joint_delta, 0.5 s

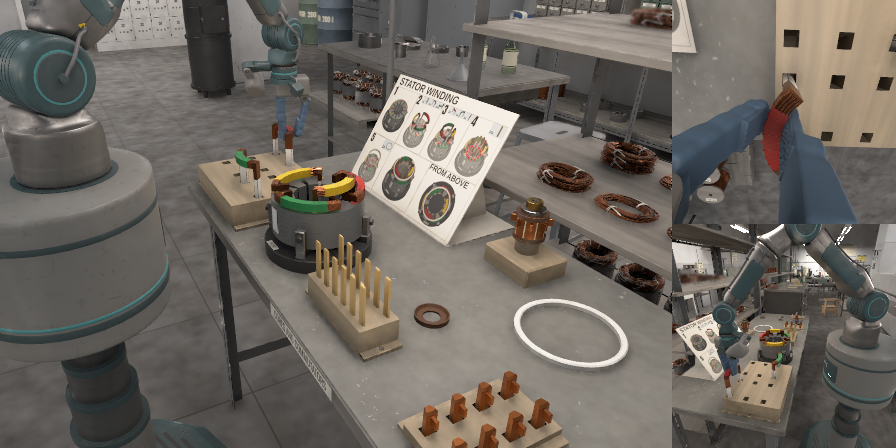R joints -6 44 98 1 38 -51, 605 58 130, 0 1 -100, -83 56 1, 19. Torso joints 256. Base. Camera -292 -941 567, 65 60 -46, 68 -74 0

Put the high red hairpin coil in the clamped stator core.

R503421501497576530481 B500500500
